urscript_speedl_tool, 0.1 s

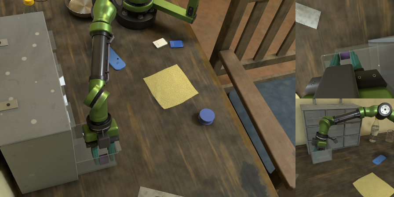R -29 1025 488, 11 94 -32, -95 0 -31, 35. Camera 1061, 8 82 57, 100 -10 0

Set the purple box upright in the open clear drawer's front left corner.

speedl(in_tool([-0.003, -0.002, 0.004, 0.00, 0.00, 0.00]), a=5)
rq_move(143)
